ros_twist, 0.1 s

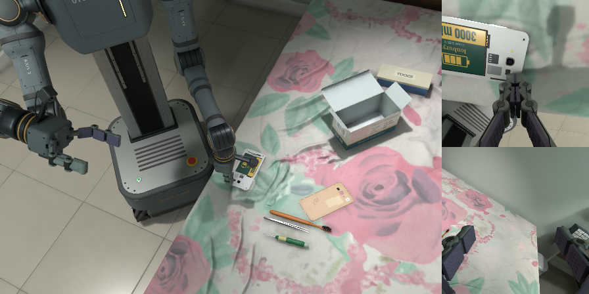R 634 -60 560, 63 76 -13, 71 -50 50, 106. L 462 200 26, 1 0 -100, 83 -56 0, 0. Camera 1153 73 1204, -57 10 -82, 32 94 -11

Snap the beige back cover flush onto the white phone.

right_twist: {linear: {x: 0.000, y: 0.000, z: 0.000}, angular: {x: 0.00, y: 0.00, z: 0.00}}
right_gripper: {position: 0.106}
left_twist: {linear: {x: 0.000, y: 0.000, z: 0.000}, angular: {x: 0.01, y: 0.01, z: -1.81}}
left_gripper: {position: 0.000}
